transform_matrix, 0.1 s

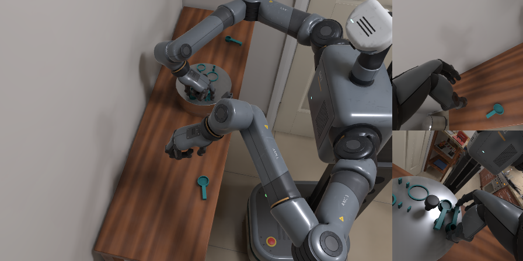R 491 -168 90, 0 0 -100, -94 34 0, 45, tips 18 7 124, 28 92 125, 6 45 64, -14 42 56. L 519 166 256, 0 2 -100, -100 -1 0, 47, tips 17 -15 123, 26 -78 124, 6 -78 124, -13 -41 66. Base. Camera 492 737 1209, 1 -56 -83, -100 -1 0
right matrix: -0.344 -0.939 0.003 0.491 -0.939 0.344 -0.002 -0.168 0.000 -0.004 -1.000 0.090; gripper: 0.045; thumb: 0.018 0.007 0.124; index: 0.028 0.092 0.125; middle: 0.006 0.045 0.064; ring: -0.014 0.042 0.056
left matrix: 0.009 -1.000 0.000 0.519 -1.000 -0.009 0.017 0.166 -0.017 0.000 -1.000 0.256; gripper: 0.047; thumb: 0.017 -0.015 0.123; index: 0.026 -0.078 0.124; middle: 0.006 -0.078 0.124; ring: -0.013 -0.041 0.066
base: 0.000 0.000 0.000

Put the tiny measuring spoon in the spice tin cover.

right matrix: -0.344 -0.939 0.003 0.491 -0.939 0.344 -0.001 -0.168 0.000 -0.003 -1.000 0.091; gripper: 0.046; thumb: 0.017 0.006 0.124; index: 0.028 0.093 0.125; ring: -0.013 0.042 0.056
left matrix: 0.009 -1.000 0.000 0.519 -1.000 -0.009 0.017 0.165 -0.017 0.000 -1.000 0.256
